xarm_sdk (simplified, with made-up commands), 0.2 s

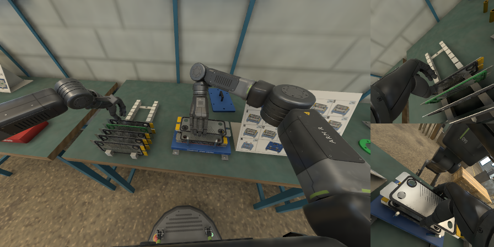R 454 -97 112, -4 -3 -100, -99 12 4, 84, tips 19 -2 126, 23 100 125, 3 94 125, -15 96 122, -28 100 105. L 521 283 124, 0 0 -100, -99 16 0, 15, tips 15 -32 124, 24 -61 125, 7 -63 125, -10 -40 66, -21 -39 59. Base. Head -3 46. Camera 91 -2 539, 67 -3 -75, -5 -100 0
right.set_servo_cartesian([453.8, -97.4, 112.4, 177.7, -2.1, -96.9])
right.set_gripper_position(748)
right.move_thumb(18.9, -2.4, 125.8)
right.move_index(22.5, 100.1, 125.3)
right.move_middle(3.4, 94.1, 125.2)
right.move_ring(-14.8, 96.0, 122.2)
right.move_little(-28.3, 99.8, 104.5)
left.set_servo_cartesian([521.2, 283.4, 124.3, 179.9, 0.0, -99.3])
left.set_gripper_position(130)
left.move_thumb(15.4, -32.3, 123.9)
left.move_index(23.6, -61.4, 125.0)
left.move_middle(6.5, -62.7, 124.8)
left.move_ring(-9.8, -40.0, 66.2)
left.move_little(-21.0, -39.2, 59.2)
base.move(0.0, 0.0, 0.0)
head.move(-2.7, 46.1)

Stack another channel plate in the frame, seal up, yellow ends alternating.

right.set_servo_cartesian([453.7, -97.4, 95.2, 177.8, -2.6, -97.0])
right.set_gripper_position(614)
right.move_thumb(17.4, 16.2, 127.8)
right.move_index(22.5, 93.8, 126.7)
right.move_middle(3.5, 88.6, 125.0)
right.move_ring(-14.3, 91.0, 122.7)
right.move_little(-27.9, 99.6, 104.6)
left.set_servo_cartesian([521.3, 283.4, 101.8, 179.9, 0.0, -99.3])
left.set_gripper_position(101)
left.move_thumb(15.8, -36.8, 122.8)
left.move_index(23.7, -58.9, 124.6)
left.move_middle(6.6, -61.3, 124.3)
left.move_ring(-9.9, -40.2, 65.6)
left.move_little(-20.7, -39.3, 59.3)
base.move(-0.1, 0.2, 0.0)
